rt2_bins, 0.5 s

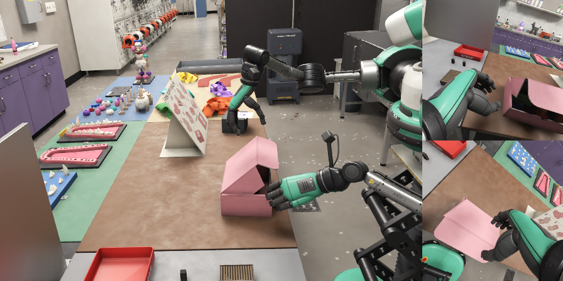R 558 -27 1046, -39 2 -92, 92 0 -39, 70, tips 15 4 124, 21 89 125, 4 89 125, -12 90 122, -27 92 108. L 483 187 938, 38 -67 -64, -89 -46 -4, 30, tips 15 -24 125, 21 -69 126, 4 -69 125, -13 -69 121, -27 -72 109. Base. Camera 564 1059 1476, 10 -91 -40, -99 -9 -5

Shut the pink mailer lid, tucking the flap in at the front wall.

0 128 134 124 126 124 128 69 128 128 128 128 128 128 128 128 128 128 128 128 128 128 128 128 128 128 128 128 128 175 128 128 128 128 128 128 128 128 128 128 128 128 128 128 128 128 128 128
